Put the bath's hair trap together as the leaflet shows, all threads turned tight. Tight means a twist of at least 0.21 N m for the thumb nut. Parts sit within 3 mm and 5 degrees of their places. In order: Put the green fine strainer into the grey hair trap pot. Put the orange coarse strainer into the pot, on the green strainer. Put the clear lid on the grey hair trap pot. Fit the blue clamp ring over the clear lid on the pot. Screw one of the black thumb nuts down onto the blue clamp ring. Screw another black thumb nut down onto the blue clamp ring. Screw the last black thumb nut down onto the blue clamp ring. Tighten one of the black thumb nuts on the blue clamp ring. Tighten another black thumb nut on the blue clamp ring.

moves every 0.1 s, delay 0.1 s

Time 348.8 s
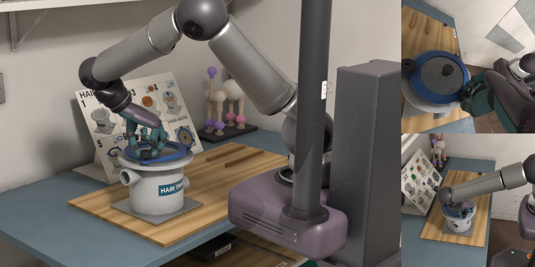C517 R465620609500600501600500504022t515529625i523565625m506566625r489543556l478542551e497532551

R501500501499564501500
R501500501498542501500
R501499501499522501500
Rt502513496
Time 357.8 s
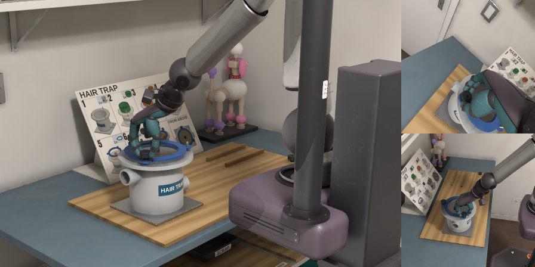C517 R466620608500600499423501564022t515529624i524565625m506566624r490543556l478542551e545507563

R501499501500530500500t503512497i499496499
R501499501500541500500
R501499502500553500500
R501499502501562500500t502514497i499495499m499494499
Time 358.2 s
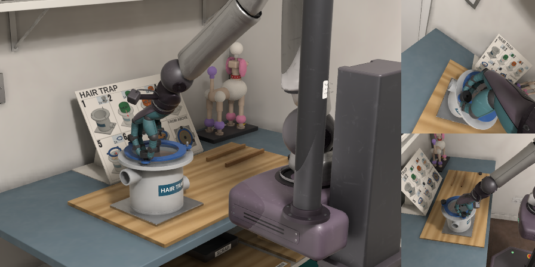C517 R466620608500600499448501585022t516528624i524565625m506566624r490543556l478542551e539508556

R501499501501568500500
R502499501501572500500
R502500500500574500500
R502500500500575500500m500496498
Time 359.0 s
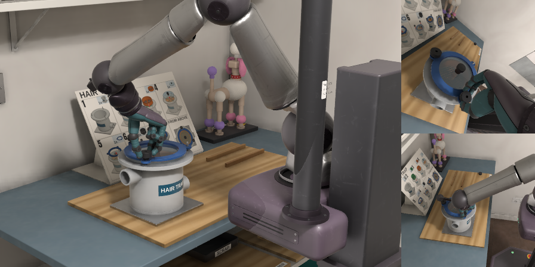C517 R466620609499600501584500554022t516528624i523564625m506565625r490543556l478542551e505526547

R502500499498575500500t501515496
R502500499498575500500
R502500499498566500500
R502500499498545500500
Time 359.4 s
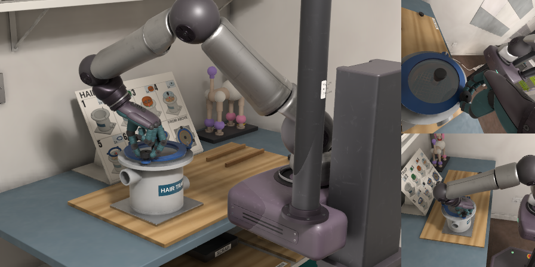C517 R466620608500600502597500476022t516528624i523564625m506565624r490543556l478542551e494534555

hold
hold
hold
hold
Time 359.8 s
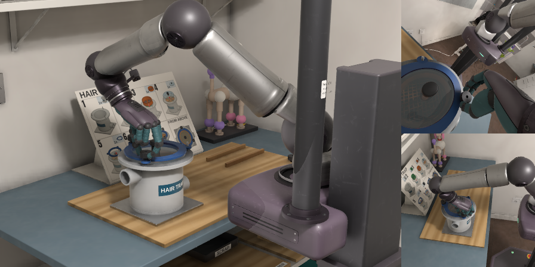C517 R466620608501600501586500450022t516527624i523564625m506565624r490543556l478542551e493535558

R502500499499496501500t501513497i500497499m500497499
R502500499499488501500t500505499i500499500m500499500
R502500499499469501500t500499500i500501500m500501500
R502500500499450501500t500497500i500503500m500503500
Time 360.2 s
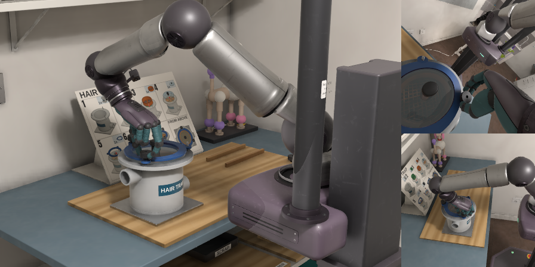C517 R466620608501600501589500455023t516527625i524565625m506565625r490543556l478542551e494535557

R502500500499435501500t499496500i500505500m500505500
R501500500499427500500t498496499i500506500m500505500r500500503l501498502
R501500500499425500500r500499503l501498503
R500500500499424500500t499499500m501502500r500498507l501498506
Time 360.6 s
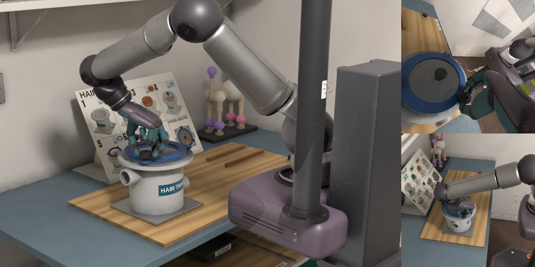C517 R466620609500600501598500520033t515522624i524570625m506570625r490542557l478541552e502528548

R500500500499424500500r500499504
R500500500500424500500
R500501499500424500500r500500502l500500502
R500501498500424500500m500501501l500500502
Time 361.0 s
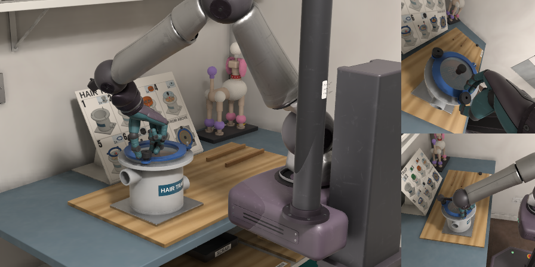C517 R466620609500600500552500585035t515521624i524571625m507571625r490541562l479539557e519517546

R500501498500424500500r500500502
R501501497500426500500r500500502
R501501497500435500500
R501501497500446500500r500499501
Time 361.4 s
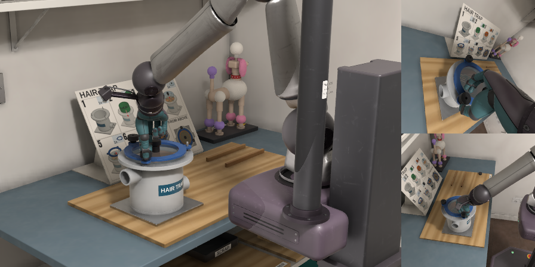C517 R466620609500600500474500597036t515521624i524571625m507572626r490541565l479539559e536509554

R501500497499455501500r500499501
R501500498499461501500
R501499500500468501500
R501498501501474501500
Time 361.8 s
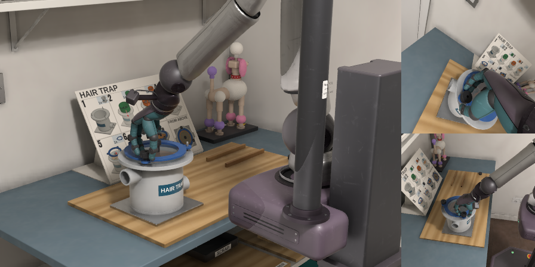C517 R465621608501600499431501572036t515521624i524571625m507572626r490540566l479539559e543507562

R501498501501479501500
R501498500500481501500
R502499500500482501500
R502499501500482500500e508500518
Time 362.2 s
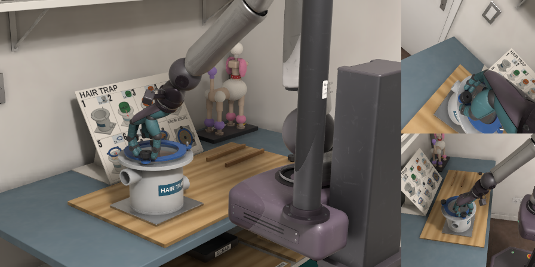C517 R465620608500600500415500553036t515521624i524571625m507572626r490540566l479539559e547507568

R502499501500482500500
R501499500500481500500
R500499500500478500500e506502521
R500499500500474501500
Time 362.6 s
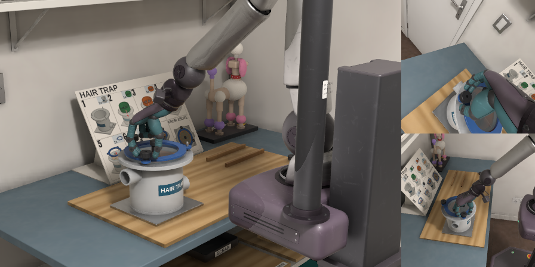C517 R466620608501600500407501536036t515521624i524571625m507572626r490540566l479539559e549507574

R500499500500470501500
R500498500500468501500
R500498500500463501500
R501498499500452501500e495510539
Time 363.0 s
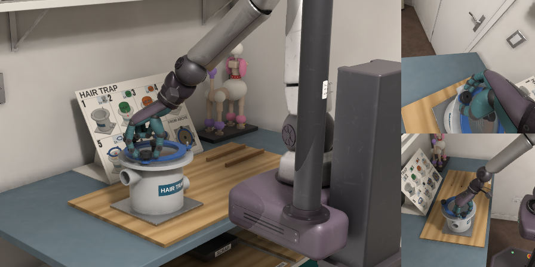C517 R465620608501600500400501505036t515521624i524571625m507572626r490540566l479539559e550509582

R501499499500440501500
R501499500500431501500
R502500500499427501500
R503500501500426500500
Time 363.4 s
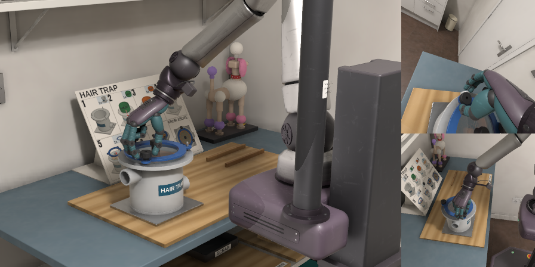C517 R465620608500600500417500444036t515521624i524571625m507572626r490540566l479539559e546514598

R503501500500425500500
R503500500500425500500
R503500500500426499500
R502500500501426499500
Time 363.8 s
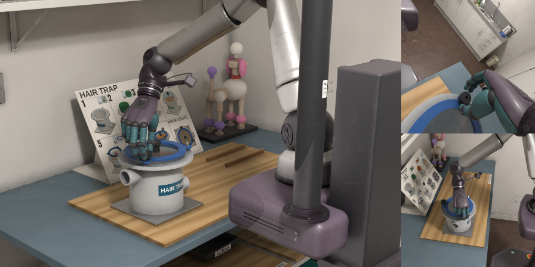C517 R465620608499600500485499401036t515521624i524571625m507572626r490540566l479539559e536524613

R502500500501426499500
R501500500501425499500
R501500500501432499500
R501500500501453499500
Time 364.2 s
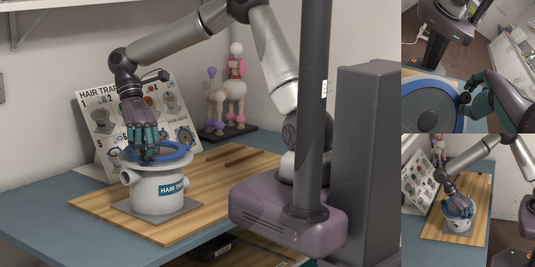C517 R466620608499600499562500421036t515521624i524571625m507572626r490540566l479539559e524532616

R501499500501474499500
hold
R501499500500497500500
hold
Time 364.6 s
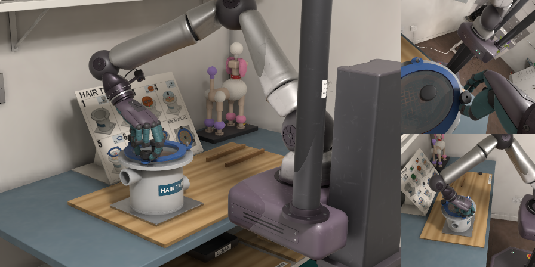C517 R466620608500600500583500444036t515521624i524571625m507572626r490540566l479539559e521533615

hold
Rt500503500i500499500m500497500
Rt500505500i500496500m500494500
Rt500505500
Rt500505500i500496500m500494500
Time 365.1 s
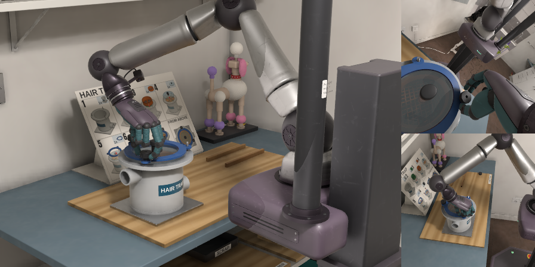C517 R466620608500600499583500444029t515525624i524569625m507568626r490540566l479539559e521534615

Rt500500499i500496500
Rt500503499i500501500m500499499
Rt501508498i500499499m499497498r500501498l500500499
Rt501514497i499496499m499495498r500500497l501500497
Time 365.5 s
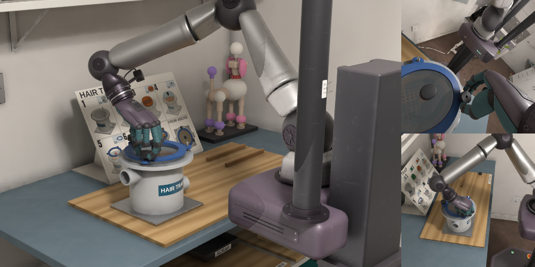C517 R466620608500600500583500444025t515526624i524567625m506565625r490540566l479539559e521534615

R502499500500501500500t501515497i499495499m500494498
R502499499501516500500i499495499m500493498r500500497l501501497
R502499499501539500500r500500497
R502499499501559500500l500500498
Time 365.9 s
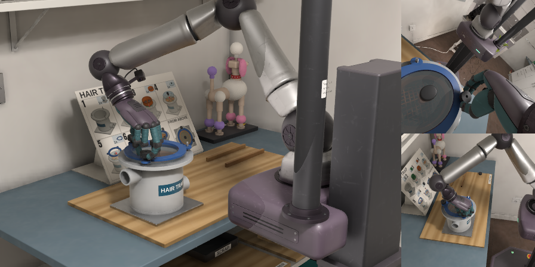C517 R465620608500600500575500433023t515527624i523565625m506565625r491540562l479540555e522533616

R502499499500570501500t501514496r499500497l500500498
R501499499499575501500l500500498
R501499499499576501500
R500499500499577501500r500501498l500501498
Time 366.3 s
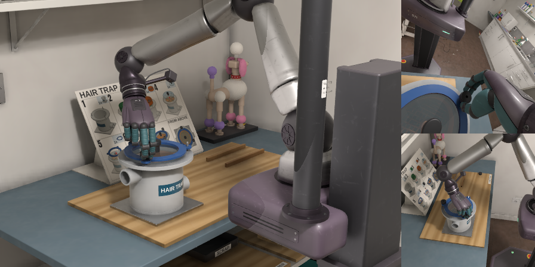C517 R465620608500600501506501400023t514527624i523565625m506564625r490540559l479540553e534526614

R500499500499576501500
R500499500499576501500
R500499500499576501500r500501499l500501499
R501500500500577500500
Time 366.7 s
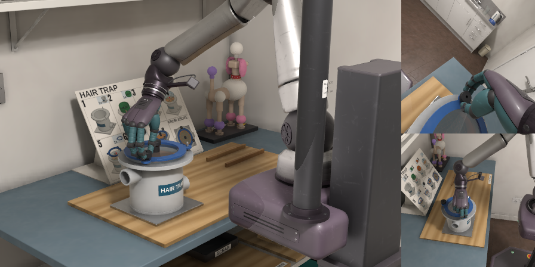C517 R465620608500600500431500428023t514527624i523565625m506564625r490541557l478541551e546516602

R501500500500576500500
R501499500500566501500t503515496r500501499
R501499500501552501500
R502500500501540501500
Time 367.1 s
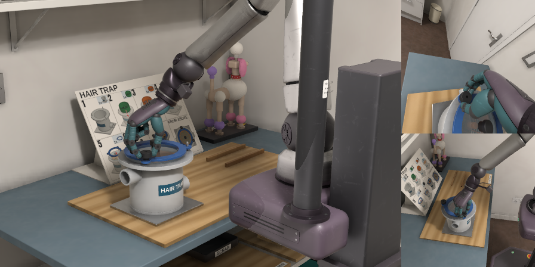C517 R465620609500600500400500494022t514527624i523565625m506564625r490542556l478542551e551509585

R501500500501533500500
R501500500500530500500
R501499499500527500500
R501499499500523501500
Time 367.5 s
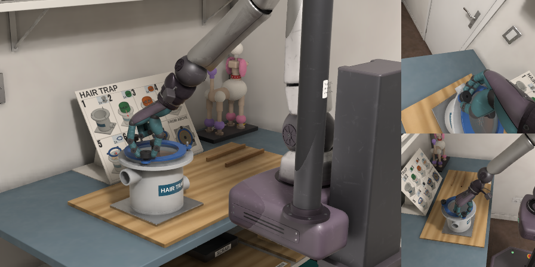C517 R465620609501600500404501529022t515528624i523565625m506565625r490542556l478542551e549507575

R501499499500520501500
R501500500500518501500
R501500500500518500500e492500480
R501500500501518500500
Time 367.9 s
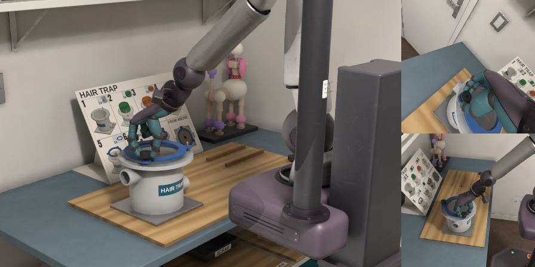C517 R466620609500600500413500549022t514528624i523565625m506565625r490542556l478542551e547507568

R501500500501518500500
R501499500501518500500
R501499500500518500500
R501500500500524499500e487503480
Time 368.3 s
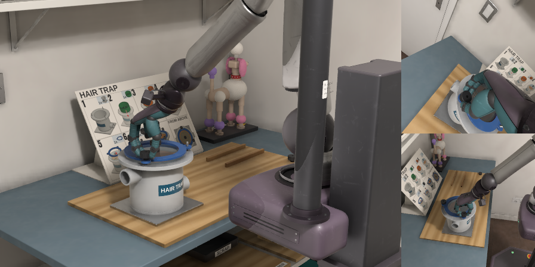C517 R466620608499600500424500565022t514528624i523565625m506565625r490542556l478542551e544507562

R501500500500531500500
R501499500501538500500
R501499501501545500500
R501499501501556500500
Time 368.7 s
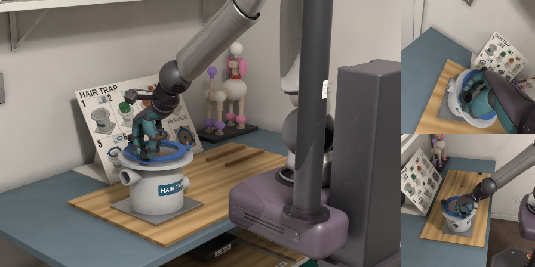C517 R466620608499600500452500588022t514528624i523566625m506565625r490542556l478542551e539509554

R501499501501566500500
R501499500500573499500
R501499500500575499500
R502500500499576499500
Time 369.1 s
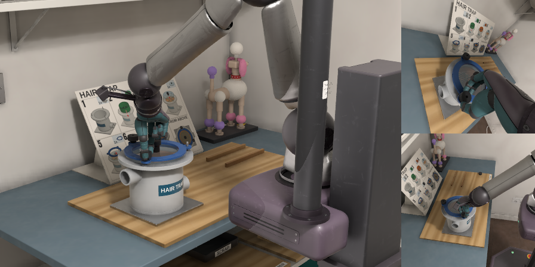C517 R466620609499600500525500597023t514527624i523565625m506565625r490542556l478542551e523516544

R502500499499576500500
R502500499499576500500
R502500499499576500500
R501500499498576499500
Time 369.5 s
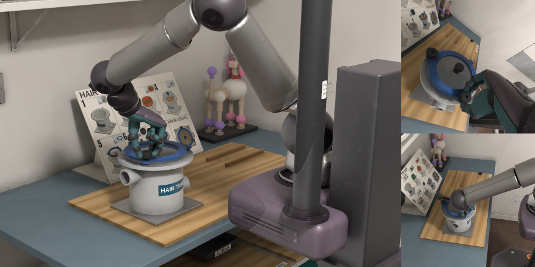C517 R466620608499600501588501547022t515527624i523565625m506565625r490542556l478542551e505527544

R501500499498576500500
R501500499498576500500
R501499499498567500500
R501499500498546500500
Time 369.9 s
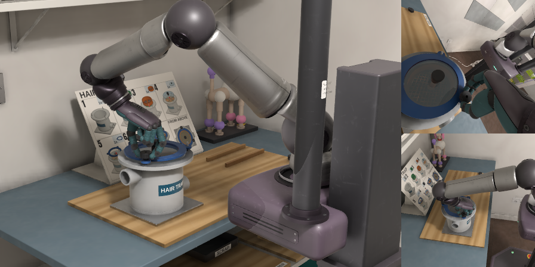C517 R466620608499600502595501468022t515527624i523565625m506565625r490542556l478542551e493536553

hold
hold
R502499499499503500500
hold
